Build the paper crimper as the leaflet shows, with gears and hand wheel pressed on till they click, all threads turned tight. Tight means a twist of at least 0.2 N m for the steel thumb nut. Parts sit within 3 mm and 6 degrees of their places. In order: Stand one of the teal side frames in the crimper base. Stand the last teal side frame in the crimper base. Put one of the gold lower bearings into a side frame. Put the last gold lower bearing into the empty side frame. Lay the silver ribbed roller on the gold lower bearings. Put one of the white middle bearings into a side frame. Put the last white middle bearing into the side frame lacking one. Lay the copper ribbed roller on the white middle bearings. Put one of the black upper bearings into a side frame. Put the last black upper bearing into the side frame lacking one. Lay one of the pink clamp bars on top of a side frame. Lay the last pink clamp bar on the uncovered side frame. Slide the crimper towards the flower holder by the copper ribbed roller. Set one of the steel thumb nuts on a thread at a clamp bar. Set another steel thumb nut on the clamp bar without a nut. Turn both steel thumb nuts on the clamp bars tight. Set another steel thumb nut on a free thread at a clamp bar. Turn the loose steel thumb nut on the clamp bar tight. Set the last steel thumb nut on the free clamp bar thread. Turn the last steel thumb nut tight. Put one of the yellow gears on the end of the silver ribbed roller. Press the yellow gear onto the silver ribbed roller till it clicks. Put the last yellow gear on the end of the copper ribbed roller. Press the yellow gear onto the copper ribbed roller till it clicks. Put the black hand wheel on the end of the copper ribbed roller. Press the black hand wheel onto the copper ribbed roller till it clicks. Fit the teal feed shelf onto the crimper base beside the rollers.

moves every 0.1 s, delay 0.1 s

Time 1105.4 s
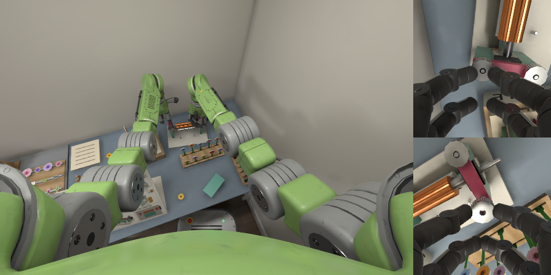C562 R488689370496600494596502471018t518484646i518518646m482504645r482493645e520607306 L442694381500600501519501402009t518513647i518488646m482488646r482513646e446620304 E500562

Ri504486495 L502503506499556501500
Ri504486495 L504503506500560501500
Ri504486495 L506503505500561501500i500498502
Ri504486495 L507503503500561501500
Ri504486495 L508503502500561501500t500501499i500497502
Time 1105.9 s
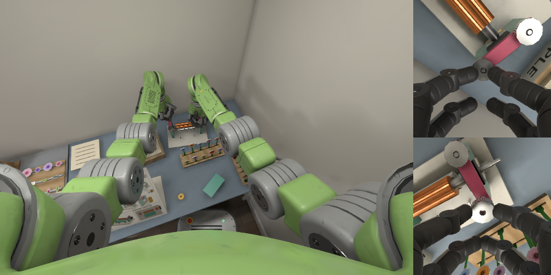C562 R488689371496600494596502471018t518484646i518518646m482504645r482493645e520607306 L443694386500600501428501431008t519513647i518488646m482488646r482513646e446614310 E500562

Ri504486495 L509504500500561501500i500497502
Ri504486495 L509504498500561501500t500501500e504489507
Ri504486495 L509504495500561501500e504491504
Ri504486495 L509504493500561501500i500497502e504497500
Ri504486495 L508504492500561501500t500499500e504502497
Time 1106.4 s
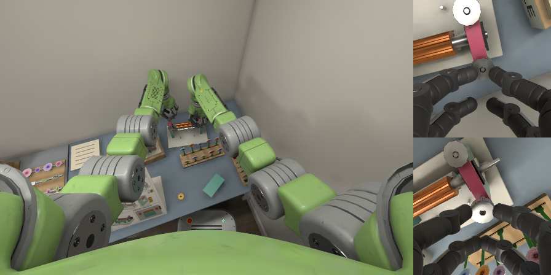C562 R488689371496600494596502471018t518484646i518518646m482504645r482493645e520607306 L447694387500600501402500521010t519514646i518488646m482488646r482513646e448610312 E500562

Ri504486495 L506504490500561500500i500497503
Ri504486495 L505504489500561500500
Ri504486495 L503504488500561501500
Ri504486495 L501505488500561501500i500497502
Ri504486495 L499505488500561500500i500496502
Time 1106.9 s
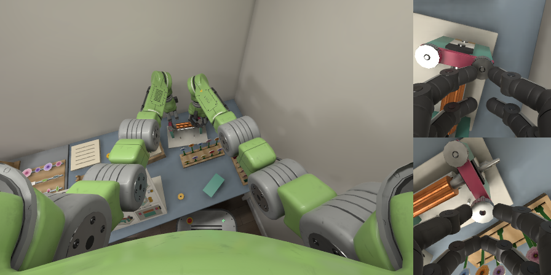C562 R488689371496600494596502471018t518484646i518518646m482504645r482493645e520607306 L451693383500600500484500599009t519513646i518487647m482488646r482513646e450612307 E500562

Ri504486495 L496505488500561500500
Ri504486495 L495505489500558500500e497498494
Ri504486495 L495503492500548500500
Ri504486495 L496501495500531499500
Ri504486495 L499499498500503499500
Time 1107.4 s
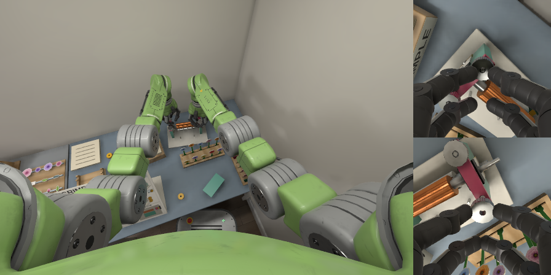C562 R488689371496600494596502471018t518484646i518518646m482504645r482493645e520607306 L450693379499600501571500570009t519513646i518488647m482488646r482513646e449611304 E500562

Ri504486495 L502498501500477500500
Ri504486495 L504498504500457500500i500498500
Ri504486495 L504497507500446500500i500502498
Ri504486495 L503498507500441500500i500503498
Ri504486495 L501498507500441500500
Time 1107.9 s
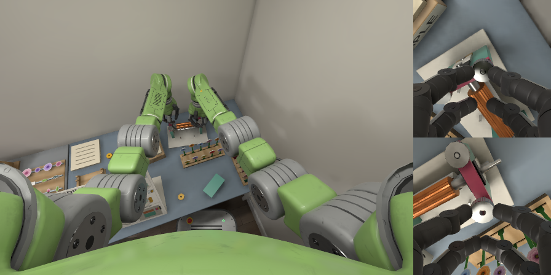C562 R488689370497600494596502471018t518484646i518518646m482504645r482493645e521607305 L451693381500600500518500598011t519513646i518485647m482488646r482513646e450612306 E500562

Ri504486495 L499499507500441500500
Ri504486495 L497499507501440500500
Ri504486495 L495499506501440500500
Ri504486495 L494499504500441500500
Ri504486495 L493498502500441499500
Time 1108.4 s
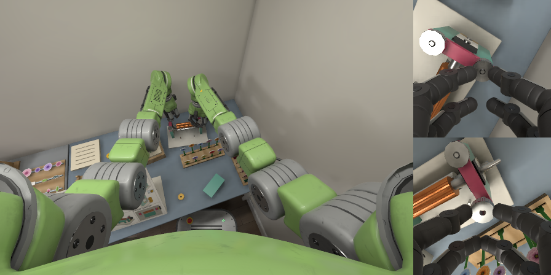C562 R488689370496600494596502471018t518484646i518518646m482504645r482493645e521607305 L449693385500600500421500562010t519513646i518487647m482488646r482513646e449611310 E500562

Ri504486495 L492498500500440500500
Ri504486495 L492498499500440500500
Ri504486495 L492498498500441500500
Ri504486495 L492499495500441500500
Ri504486495 L493499493500441500500
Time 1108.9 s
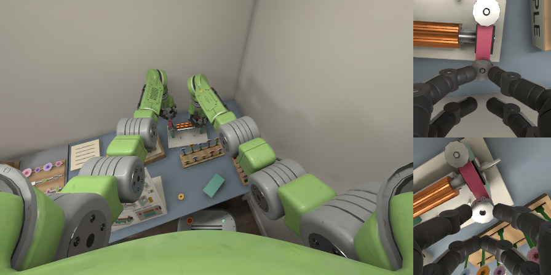C562 R488689370496600494596502471018t518484646i518518646m482504645r482493645e521607305 L445693386500600500405500469010t519513646i518487647m482488646r482513646e447612310 E500562

Ri504486495 L494499491500441500500
Ri504486495 L496499490500440500500
Ri504486495 L498499490500440500500
Ri504486495 L499499490500444500500
Ri504486495 L501499491500454500500
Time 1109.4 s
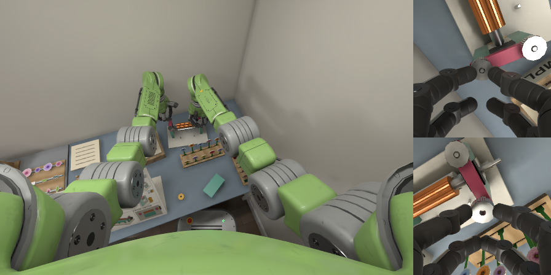C562 R488689370496600494596502471018t518484646i518518646m482504645r482493645e521607305 L442693382500600500494500400010t519513646i518487647m482488646r482513646e446619304 E500562

Ri504486495 L502499494500467500500
Ri504486495 L501499496500483500500
Ri504486495
Ri504486495
Ri504486495 L501499499500500500500
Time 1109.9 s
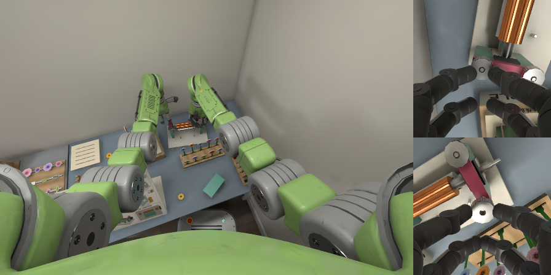C562 R488689370496600494596502471018t518484646i518518646m482504645r482493645e521607305 L442693380500600500533500406010t519513646i518487647m482488646r482513646e446621303 E500562

Ri504486495
Ri504486495
Ri504487495 L501500498
Ri504487495 L502502498500498501500
Ri504486495 L502504498500500501500
Ri504486495 L501504500500512500500
Ri504487495 L501503501500527500500
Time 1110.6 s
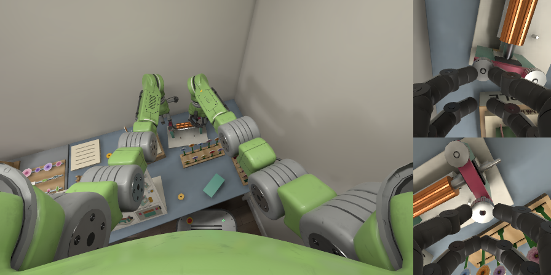C562 R488689370497600494596502471018t518484646i518518646m482504645r482493645e521607306 L442694381500600501532501405009t519513646i518488646m482488646r482513646e446620304 E500562

Ri504487495 L501503503499541500500
Ri504487495 L503503505499550500500
Ri504487495 L504503505499553501500i500498501
Ri504487495 L505502503499551501500i500497502
Ri504487495 L505499502500543500500
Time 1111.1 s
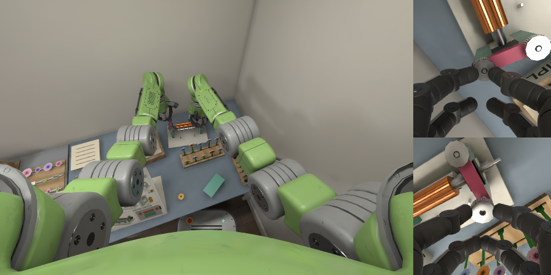C562 R488689370497600494596502471018t518484646i518518646m482504645r482493645e521607306 L443694384500600501455500411008t519513646i518489645m482488646r482513646e446615308 E500562

Ri504487495 L504497500500531500500
Ri504487495 L503497499500517500500i500497502
Ri504487495
Ri504487495 L501498498i500501500
Ri504487495
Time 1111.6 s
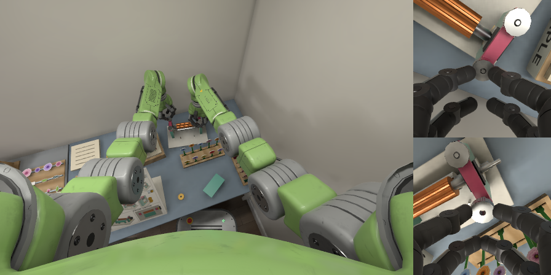C562 R488689370497600494596502471018t518484646i518518646m482504645r482493645e521607305 L444693385500600500425500434011t519513646i518485648m482488646r482513646e447614309 E500562

Ri504487495 Lt500504500i500498499m500495500r500504500
Ri504487495 Lt500510500i500491499m500490500r500510500
Ri504487495 Lt500510500i500490499m500489500r500511500
Ri504487495 Lt500507500i500492500r500508500
Ri504487495
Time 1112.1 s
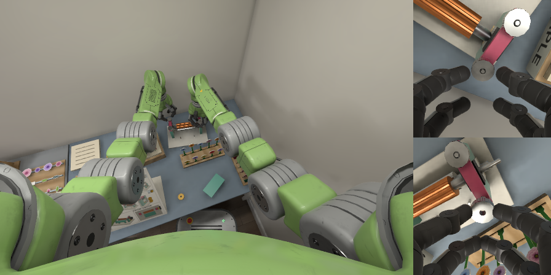C562 R488689370496600494596502471018t518484646i518518646m482504645r482493645e521607305 L444693385500600500425500434029t519523646i518478646m482478646r482523646e447614309 E500562

Ri504487495
Ri504487495
Ri504487495 L500499498500500501500
Ri504487495
Ri504487495
Ri504487495
Ri504487495
Ri504487495 L501500498
Ri504487496 L501503498
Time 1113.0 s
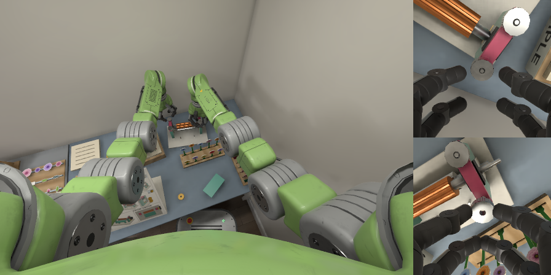C562 R488689370496600494596502471018t518484646i518518646m482504645r482493645e521607305 L443693385499600500425500434031t519524646i518476647m482476646r482524646e447614309 E500562

Ri504487496 L501506498
Ri504487495 L500506499
Ri504486495 L500505499
Ri504486495
Ri504487495 L501501498
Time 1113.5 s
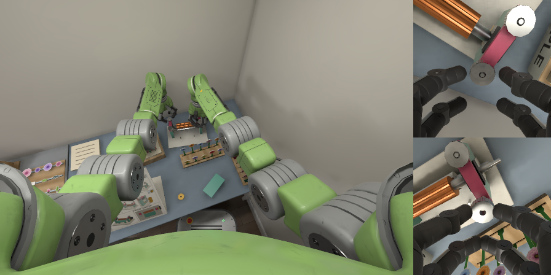C562 R488689370496600494596502471018t518484646i518518646m482504645r482493645e521607305 L443697385499600500425500434031t519524646i518476647m482476646r482524646e447614310 E500562

Ri504487495
Ri504487495
Ri504487495
Ri504487495
Ri504487495 Lt500496500i500504500m500503500r500496500
Ri504487495 Lt500495500i500505500m500504500r500495500
Ri504487495 Lt500495500i500505500m500504500
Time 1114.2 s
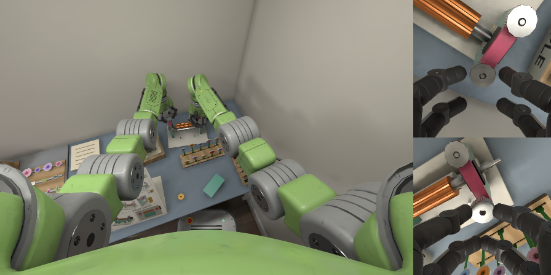C562 R488689370496600494596502471018t518484646i518518646m482504645r482493645e521607305 L443697385499600500425500434030t519523646i518477647m482476646r482523646e447613310 E500562

Ri504487495 Lt500495500i500505500m500504500r500495500
Ri504487495 Lt500495500i500505500m500504500r500495500
Ri504487495 Lt500501500i500501500m500504500r500495500
Ri504487495 Lm500504500r500495500
Ri504487495 Lt500501499m500504500r500495500
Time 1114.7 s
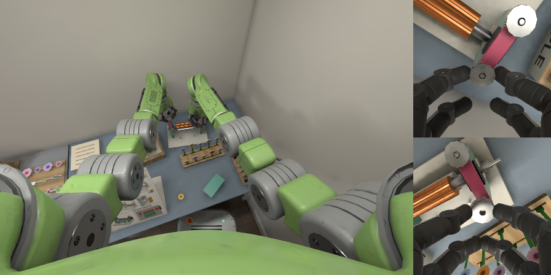C562 R488689370497600494596502471018t518484646i518518646m482504645r482493645e521607305 L443697385499600500425500434022t519519647i518481647m482483646r482515647e447613310 E500562

Ri504487495 Lm500504500r500495500
Ri504487495 Lm500504500r500495500
Ri504487495 Lm500504500r500495500
Ri504487495 Lm500505500r500495500
Ri504487495 Lm500505500r500495500
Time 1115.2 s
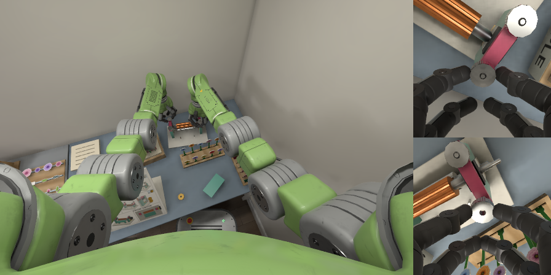C562 R488689370496600494596502471018t518484646i518518646m482504645r482493645e521607305 L443697385499600500425500434022t519520646i518481647m482489646r482508647e447614310 E500562

Ri504487495 Lm500505500
Ri504487495 Lm500505500
Ri504487495 Lt500490497i500516494m500514493r500485492
Ri504487495 Lt500475488i500536480m500533477r500466476
Ri504487495 Lt500464478i500550463m500545459r500453457
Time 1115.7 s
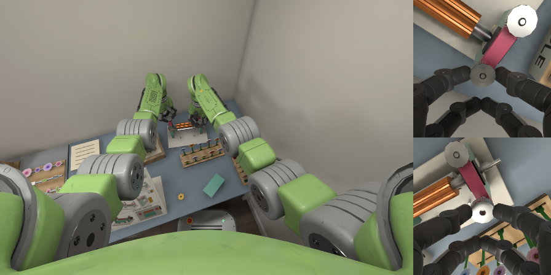C562 R488689370496600494596502471018t518484646i518518646m482504645r482493645e521607305 L443697385499600500425500434019t519518646i518483646m482494646r482505646e447613310 E500562

Ri504487495 L501498498500502500500t500464477i500550461m500545458r500453456
Ri504487495 L502497498500509500500t500464477i500550461m500545459r500453456
Ri505487495 L503497499500516500500
Ri505487495 L503497499500518500500
Ri505487495 L503497499500517500500
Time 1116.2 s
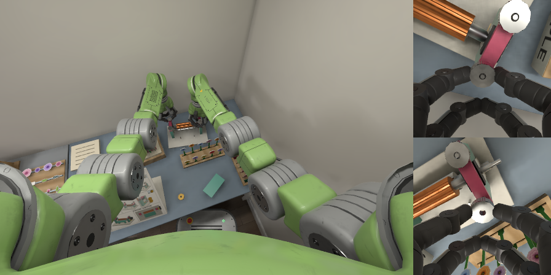C562 R488689370497600494596502471018t518484646i518518646m482504645r482493645e521607305 L444697385500600500416500446016t519516645i518484646m482495645r482504646e447613310 E500562

Rt499510496i505487495 L503497499500513500500
Ri505487495 L502497498500509500500
Rt500510496i505487495 L502497498500507500500
Ri504487495 L502497498500506500500
Ri504487495 L502497498500506500500
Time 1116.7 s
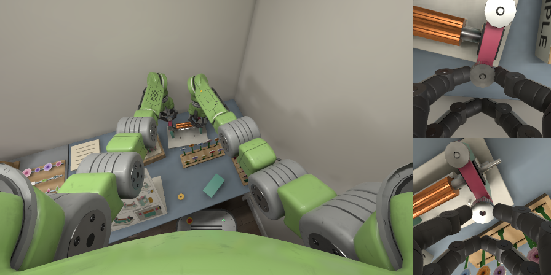C562 R488689370497600494596502471018t518484646i518518646m482504645r482493645e521607305 L445697386500600500407500464016t519516645i518484646m482495645r482504646e447612311 E500562

Ri504487495 L502497498500506500500
Ri504487495 L502497498500507500500
Ri504487495 L502497498500507500500
Ri504487495 L502497498500506500500
Ri504487495 L502497498500506500500
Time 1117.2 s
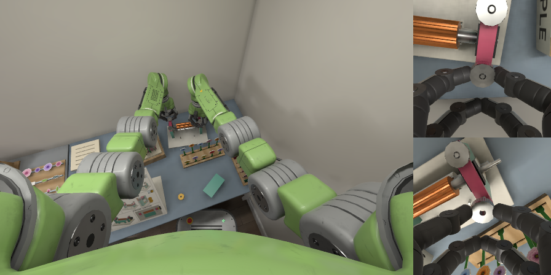C562 R488689370497600494596502471018t518484646i518518646m482504645r482493645e521607305 L445697386500600500403500476016t519516645i518484646m482495645r482504646e448612311 E500562

Ri504487495 L502497497500506500500
Ri504487495 L502497497500508500500
Ri504487495 L503497498500512500500
Ri504487495 L504497498500517500500
Ri504487495 L504497497500519500500
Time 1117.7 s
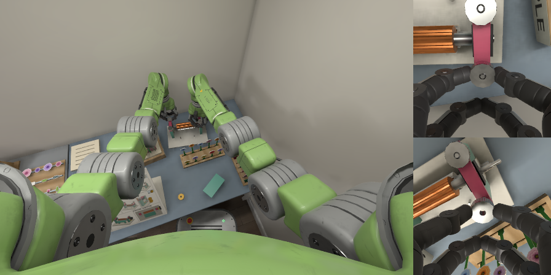C562 R488689370497600494596502471018t518484646i518518646m482504645r482493645e521607305 L446697386500600500400500495016t519516645i518484646m482495645r482504646e448611311 E500562

Ri504487495 L504497497500518501500
Ri504487495 L503497497500513501500e501491505
Ri504487495 L502497497500508500500
Ri504487495 L502497497500506500500
Ri504487495 L502497497500506500500
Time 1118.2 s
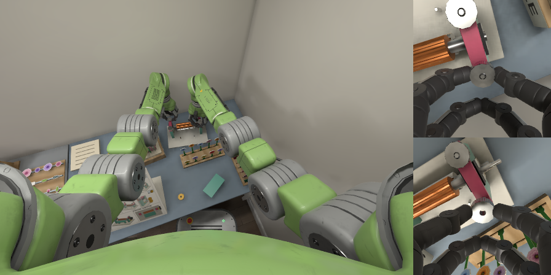C562 R488689370497600494596502471018t518484646i518518646m482504645r482493645e521607305 L447697386500600500401500517016t519516645i518484646m482495645r482504646e448610311 E500562

Ri504487495 L502497497500507500500
Ri504487495 L502497497500508500500
Ri504487495 L503497497500513501500
Ri504487495 L503497497499515501500
Ri504487495 L501498497500499500500
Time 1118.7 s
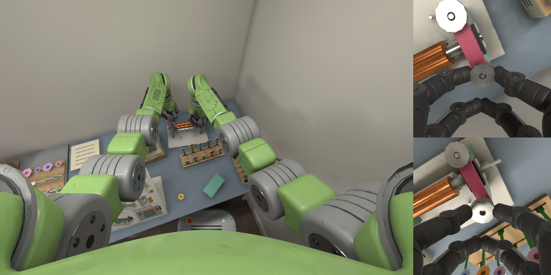C562 R488689370497600494596502471018t518484646i518518646m482504645r482493645e521607305 L448697386500600500406500535016t520516645i518484646m482495645r482504646e449609312 E500562

Ri504487495
Ri504487495
Ri504487495
Ri504487495
Ri504487495 Lt499468481i501546467m500542465r500456462
Ri504487495 L501497497500499500500t499484493i501524489m500522487r500477486
Ri504487495 L500495497500498500500t500501500i500500501m500501500r500499500
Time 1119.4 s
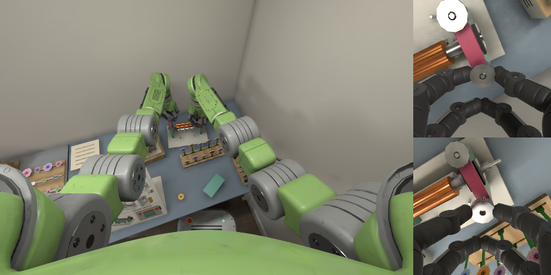C562 R488689370497600494596502471018t518484646i518518646m482504645r482493645e521607305 L448697386500600501404500529016t519516645i518484646m482495645r482504646e449610311 E500562

Ri504487495 L500495498499496500500i500499500m500499500r500501500
Ri504487495 L500496498500495501500t500501500i500499500m500499500r500501500
Ri504487495 L499496498500491501500t500501499i500499499m500499499r500501499
Ri504487495 L498498498500487500500t500503499i500498499m500498499r500503499
Ri504487495 L498498498500484500500t500509500i500492499m500487500r500512500
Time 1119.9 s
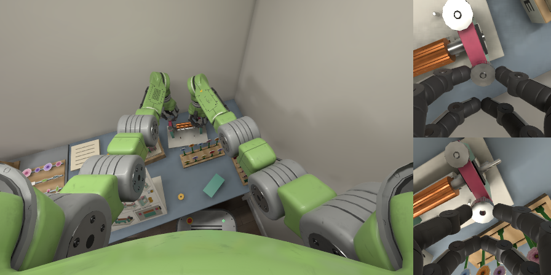C562 R488689370496600494596502471018t518484646i518518646m482504645r482493645e521607305 L448696386500600500402500520022t519519646i518481647m482492646r482506646e449610312 E500562

Ri504487495 L498499498500483500500t499508501i500492500m500485501r500516501
Ri504487495 L499498499500488500500t499504501i500496500r500514501
Ri504487495 Lt499499501i500500501
Ri504487495 Lt500497501
Ri504487495
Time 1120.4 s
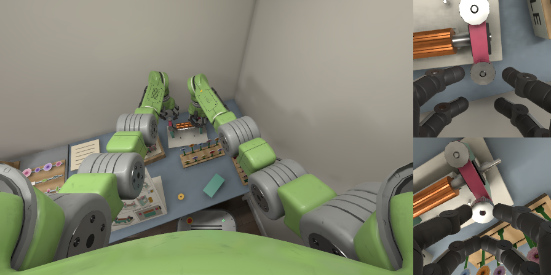C562 R488689370497600494596502471018t518484646i518518646m482504645r482493645e521607305 L446696386500600500400500498035t518526646i518475647m482477646r482523647e448610312 E500562

Ri504487495 Li500501500m500499500r500501500
Ri504487495
Ri504487496 L500499497
Ri504487496 L500500497
Ri503487495
Ri503486495
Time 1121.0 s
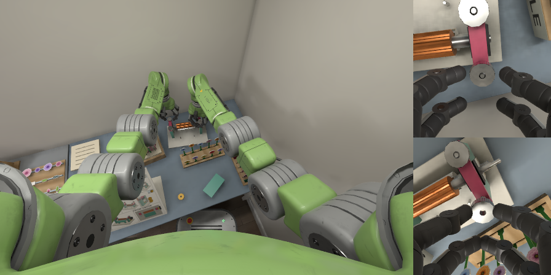C562 R488689370496600494596502471018t518484646i518518646m482504645r482493645e521607305 L446697386500600500400500498032t519524647i518476647m482476646r482524647e448610312 E500562

Ri503486495
Ri503486495
Ri503486495
Ri503486495 L501499498
Ri503486495 L501500498500499500500
Ri503486495
Ri503486495
Ri503486495
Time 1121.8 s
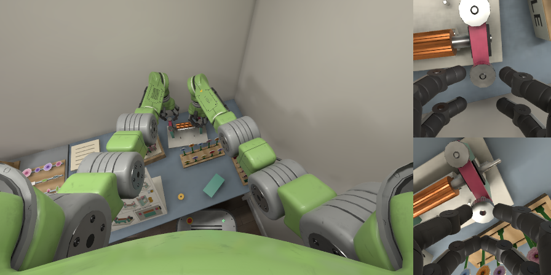C562 R488689370496600494596502471018t518484646i518518646m482504645r482493645e521607305 L446697386500600500400500497032t519524647i518476647m482476646r482524647e448610312 E500562

Ri503486495
Ri503486495 Lt500496500i500504500m500503500r500496500
Ri503486495 Lt500495500i500506500m500505500r500495500
Ri503486495 Lt500495500r500495500
Ri503486495 Lt500495500i500506500m500505500r500495500
Ri503486495 Lt500497500i500506500m500505500r500495500
Ri503486495 Lt500500499i500501500r500495500
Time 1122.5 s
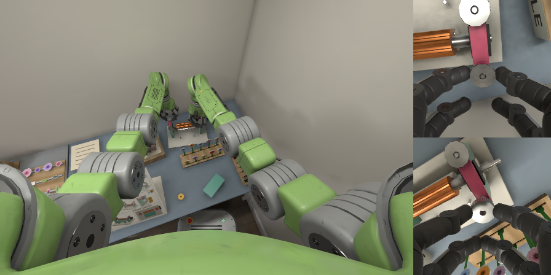C562 R488689370496600494596502471018t518484646i518518646m482504645r482493645e521607305 L446697386500600500400500497022t519519647i518481648m482482646r482517647e448610312 E500562

Ri503486495 Lt500500499i500500499m500505500r500494500
Ri503486495 Lm500505500r500494500
Ri503486495 Lm500505500r500494500
Ri503486495 Lm500505500r500494500
Ri503486495 Lm500505500r500494500
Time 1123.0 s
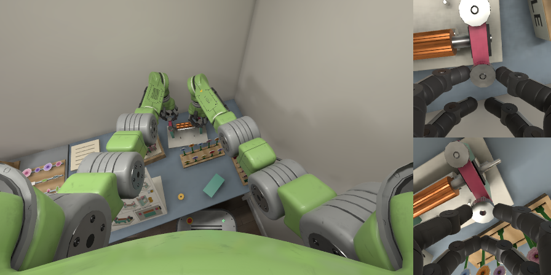C562 R488689370496600494596502471018t518484646i518518646m482504645r482493645e521607305 L446697386500600500400500497023t518520647i518480647m482489647r482509647e448610312 E500562

Ri503486495 Lm500505500r500495500
Ri503486495 Lm500505500
Ri503486495 Lt500490497i500515495m500513494r500486493
Ri503486495 Lt500475488i500535481m500532478r500466476
Ri503486495 Lt500464478i500549465m500545460r500454457
Ri503486495 L501498498501502500500t500463476i500550462m500546457r500453455
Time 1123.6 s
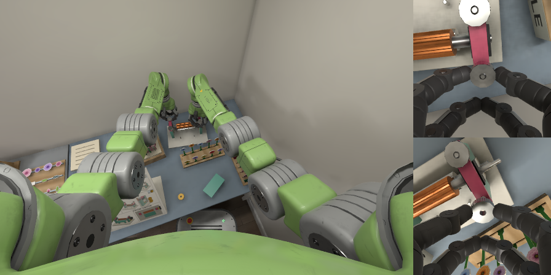C562 R488689370496600494596502471018t518484646i518518646m482504645r482493645e521607305 L446697386500600500400500497018t518517646i518483646m482495646r482504646e448610312 E500562

Ri503486495 L502497498501509500500
Ri503486495 L504497498500516500500m500545459
Ri503486495 L504497497500519500500t500465478
Ri503486495 L504497497500519500500
Ri503486495 L504497497500519501500
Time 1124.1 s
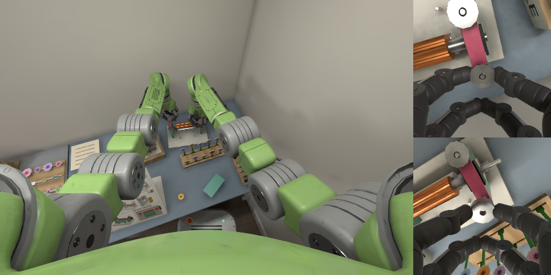C562 R488689370497600494596502471018t518484646i518518646m482504645r482493645e521607305 L448697386500600500402500520016t519516645i518484645m482495645r482504646e448610311 E500562

Ri503486495 L504497497500517501500
Ri503486495 L503497497500510500500
Ri503486495
Ri503486495
Ri503486495
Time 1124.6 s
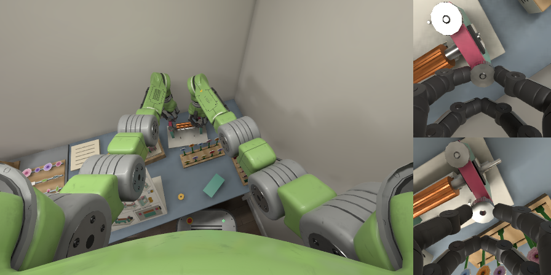C562 R488689370497600494596502471018t518484646i518518646m482504645r482493645e521607305 L448697386500600500407500538016t520516645i518484645m482495645r482504646e449610311 E500562

Ri503486495
Ri503486495 L501497497
Ri503486495
Ri503486495 L501496497
Ri503486495
Ri503486495
Ri503486495
Ri503486495 Lt498467481i501545468m500542464r500456462
R504493493i503486495 Lt499484493i501524489m500522487r500477486
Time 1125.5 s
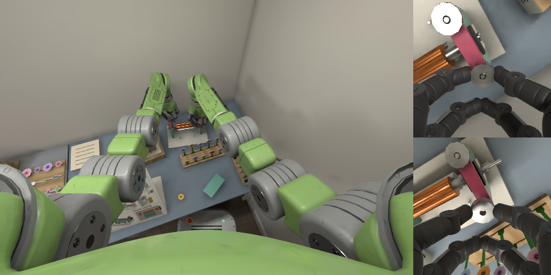C562 R488689370497600494596502471018t518484646i518518646m482504645r482493645e521607305 L448697386500600500407500537016t520516645i518484645m482495645r482504646e449610311 E500562

R506486487500500501500i503486495 Lt500501500i500501500m500501500r500499500
R513481476500501502500i503486495 Li500499500m500499500r500501500
R520478465499502503500i502486495 Lt500501500i500499500m500499500r500501500
R528481454498502503500i502486495 L501493497t500501499i500499499m500499499r500501499
R533485448498502503500i502486495 L502486497t500503499i500497499m500498499r500503499
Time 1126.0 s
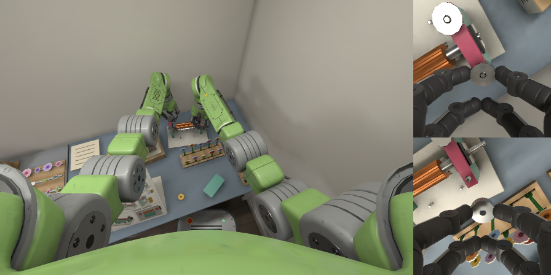C562 R493682361494600494595504469018t518484646i518518646m482504645r482493645e527612293 L449697386500600500407500538021t520519646i518482646m482492646r482506647e449610311 E500562

R536494445498502502500i502486495 L501482496t499509500i500492500m500487500r500513500
R536503446498502500500i502486495 L500481495t499508501i500493501m500485501r500517501
R535514448498502498500i502486495 L499484494t499504502i500497501
R532523450499502496500i502486495 L499488495t500499501m500493501
R526536456499502495500i502486495 L499493496t500497500
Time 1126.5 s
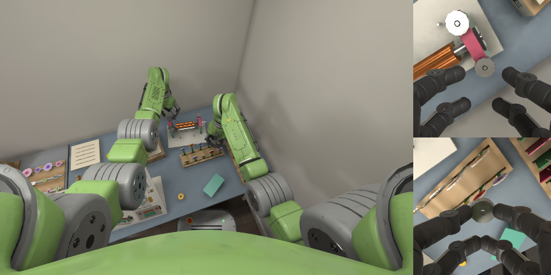C562 R512682333491599493594506465018t518484646i518518646m482504645r482493645e542622261 L448688385500600500407500538036t519527646i518475647m482478646r482522647e448612308 E500562

R519547465499502495500i502486495 Lt500498500m500498500
R511552476i502486495
R506551486500501498500i502486495 Lm500499500
R503544493i502486495
R501536496i502486495
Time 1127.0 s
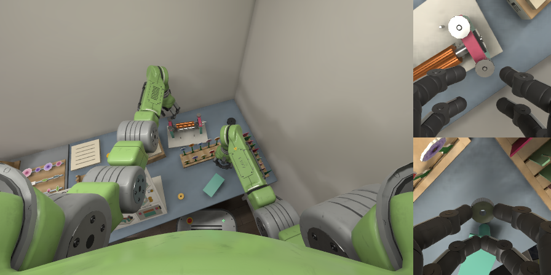C562 R519704319497600492593500463018t518484646i518518646m482504645r482493645e545629252 L448687385500600500407500538033t519525646i518476647m482476646r482524647e448612308 E500562

R500525498i502486495
R500517499i502486495
R500509499i502486495
Ri502486495
Ri502486495
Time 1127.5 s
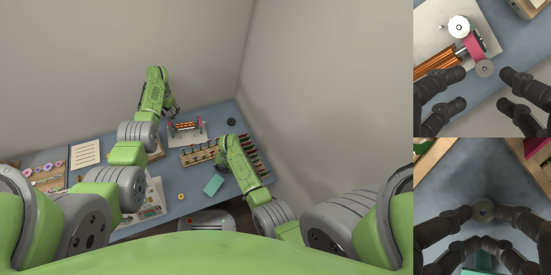C562 R519717318497600493593500463018t518484646i518518646m482504645r482493645e545632253 L448687384500600500407500538033t519525647i518476647m482476646r482524647e448612308 E500562

Ri502486495
Ri502486495
Ri502486495
Ri502486495
Ri502486495 L499501499
Ri502486495 L499501500
Ri502486495
Ri502486495
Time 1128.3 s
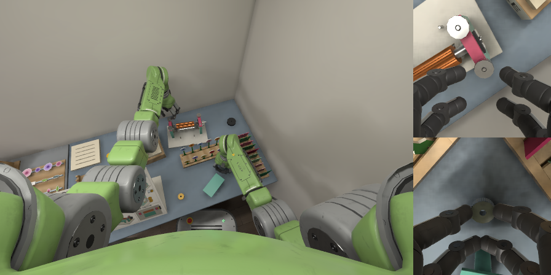C562 R519717318497600493593500463018t518484646i518518646m482504645r482493645e545632253 L448688385500600500407500538033t519525647i518476647m482476646r482524647e448611308 E500562

Ri502486495
Ri502486495
R500503499i502486495
R500507499i502486495
R501508499i502486495
R500507500i502485495
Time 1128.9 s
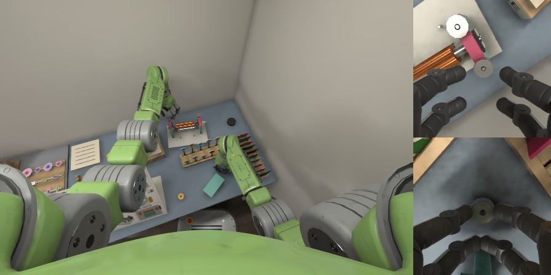C562 R519720318497600493593500463018t518484646i518518646m482504645r482493645e545633253 L448688385500600500407500538033t519525647i518476647m482476646r482524647e448611308 E500562

R500505500i502485495
Ri502486495
Ri502486495
Ri502486495
Rt500508497i502488496m500489495r500512495
Rt500503499i501495498m500495498r500505498
Rt500499500i500501500m500501500r500499500
Rt500499500
Rt500498500i500502500m500502500r500499500
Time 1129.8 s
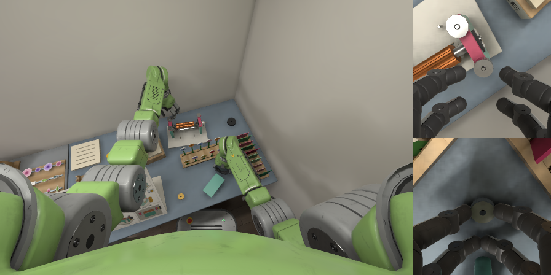C562 R519721319497600493593500463021t518483646i518519646m482505646r482491646e545633254 L448688385500600500407500538033t519525647i518476647m482476646r482524647e448611308 E500562

Rt500498500i500502500m500502500r500498500
Rt500495500i500505500m500505500r500495500
Rt500489500i500511500m500516500r500485500
Rt500487501i500513501m500518501r500486501
Rt500489501i500512501r500489501
Rt500493501i500509501m500508501
